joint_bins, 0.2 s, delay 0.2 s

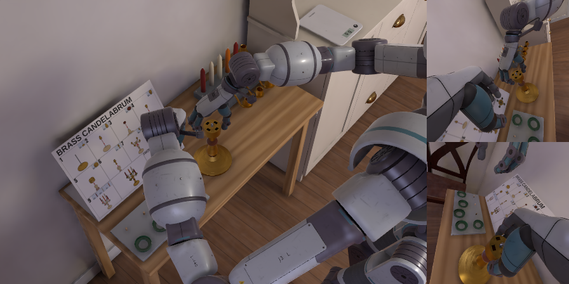R joints 60 24 -63 97 51 -64 7, 649 104 177, -4 1 -100, 58 82 -2, 63, tips 21 15 153, 30 99 155, 5 98 154. L joints 42 57 -26 112 77 -71 -15, 616 291 308, 0 -1 -100, -65 76 0, 44, tips 21 -26 153, 30 -90 154, 6 -90 154. Torso joints 549. Base. Camera -68 888 1485, 41 -45 -79, -75 -67 -1

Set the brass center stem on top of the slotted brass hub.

129 128 128 129 129 127 128 147 128 128 128 128 128 128 128 128 128 128 128 128 128 128 128 128 94 128 128 128 128 128 128 128 128 128 128 128 128 128
